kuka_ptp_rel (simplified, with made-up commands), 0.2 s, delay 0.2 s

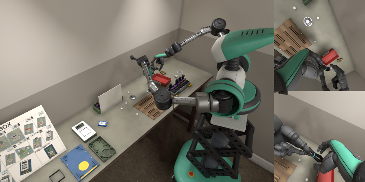R joints -35 136 43 115 74 -42 93, 559 -129 193, 8 30 -95, 98 -18 3, 43, tips 15 17 125, 24 76 125, 6 76 126, -10 41 64, -21 39 58. L joints 88 21 -67 72 100 -80 128, 569 -70 204, -14 -94 -30, -9 -29 95, 9, tips 15 -33 124, 24 -58 126, 6 -58 125, -10 -42 56, -22 -42 51. Torso joints 218. Base. Camera 79 1049 964, 38 -69 -62, -88 -48 0

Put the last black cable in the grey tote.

R: PTP_REL {A1 4.15, A2 -4.38, A3 -0.72, A4 0.48, A5 5.38, A6 -2.07, A7 -8.23}
R: GRIP(43.3)
L: PTP_REL {A1 0.03, A2 -0.11, A3 -0.03, A4 -0.11, A5 -0.02, A6 0.00, A7 0.00}
L: GRIP(0.0)
